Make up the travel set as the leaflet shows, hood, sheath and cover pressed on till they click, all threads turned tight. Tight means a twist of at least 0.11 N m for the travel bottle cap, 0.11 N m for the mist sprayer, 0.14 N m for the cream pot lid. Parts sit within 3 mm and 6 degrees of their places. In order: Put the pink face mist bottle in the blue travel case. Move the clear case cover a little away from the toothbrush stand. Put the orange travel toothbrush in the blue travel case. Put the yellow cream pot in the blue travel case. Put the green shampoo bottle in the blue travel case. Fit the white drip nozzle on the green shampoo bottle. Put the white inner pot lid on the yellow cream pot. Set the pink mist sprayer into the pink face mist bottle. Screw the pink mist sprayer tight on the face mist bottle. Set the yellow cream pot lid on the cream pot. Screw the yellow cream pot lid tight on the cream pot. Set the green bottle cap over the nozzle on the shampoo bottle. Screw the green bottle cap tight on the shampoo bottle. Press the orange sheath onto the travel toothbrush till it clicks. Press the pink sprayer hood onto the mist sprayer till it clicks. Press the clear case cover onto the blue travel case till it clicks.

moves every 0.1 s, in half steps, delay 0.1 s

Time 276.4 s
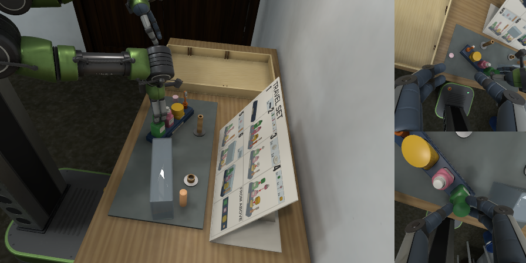C545 R473648411501600495537494407021t500481645i512517646m488520646e403564366 L468608465539590484509478403050t500534645i512467647m488467647e368571453

R498504499500522500500m500478491
R498504499500526500500i500481492
R498504499500528500500
R498504499500528500500
R498502499500528500500
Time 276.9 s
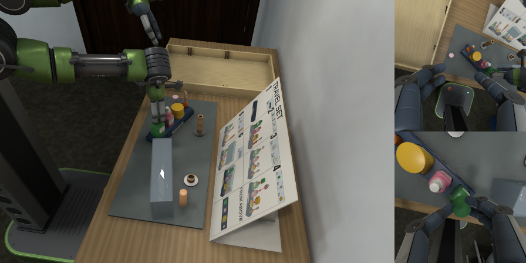C545 R473649411501600495525495403019t500482644i512516646m488520646e402565365 L468608465539590484509478403050t500534645i512467647m488467647e368571453

R498504499500530500500
R497504500501530498500
R497504500501524498500
R498498499500496500500
Rm500477490
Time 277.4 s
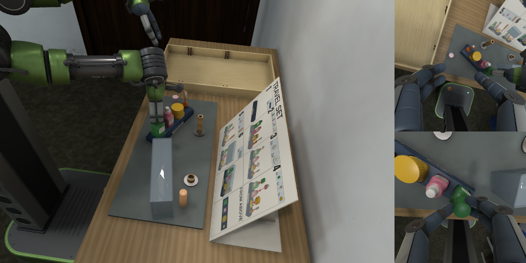C545 R474649411500600495506495400018t500483644i512516646m488520646e399566364 L468608465539590484509479403050t500534645i512467647m488467647e368571453

hold
hold
hold
R497500500500480500500
R497500500500466500500
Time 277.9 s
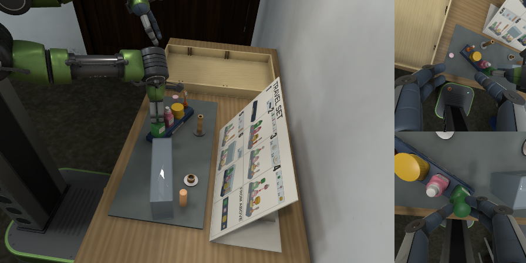C545 R474648411500600494511494401019t500482644i512516646m488520646e400566364 L468608465539590484509478403050t500534645i512467647m488467647e368571453

R497500500500466500500
hold
hold
hold
hold
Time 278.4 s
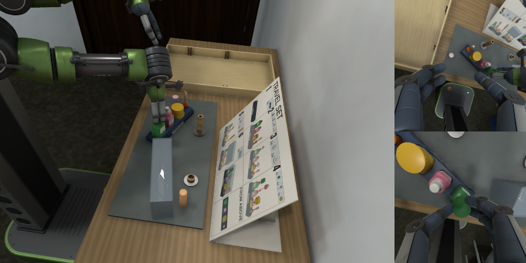C545 R474649411501600494527494404019t500482644i512516646m488520646e402565365 L468608465539590484509478403050t500534645i512467647m488467647e368571453

Rt500518492i500486495m500482493
Rt500506498i500495499m500494498
Rt500499500i500501500m500501500
Rt500498500i500502500m500502500
Rt500497500i500503500m500503500
R498498499t500497500i500503500m500503500
R498484499i500503500
R499468494503500497500t500498500i500504500m500501500
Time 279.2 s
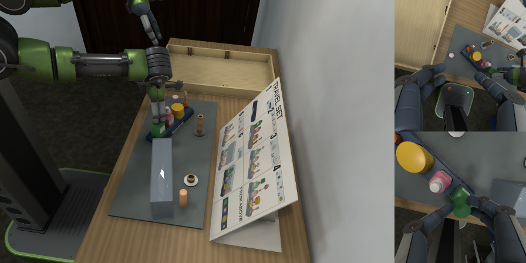C545 R474649411501600494528494404026t500479644i512520646m488524646e402565365 L468608465539590484509478403050t500534645i512467647m488467647e368571453

R507452469507502488500t500497500
R518446437512504476500t500497501i500503500
R531452396515508463500
R542462367514510457500
R549472349510512459500
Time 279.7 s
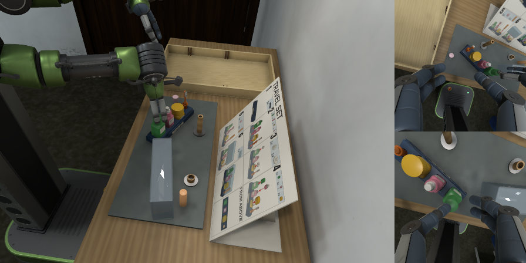C545 R477641404511599499526496403033t500475645i512524646m488525646e394569359 L468608465539590483509478403050t500534645i512467647m488467647e368571453

R556480341503512468500
R558484341495512488500
R561486341489512507500
R563488345487512525500
R561490351488512540500
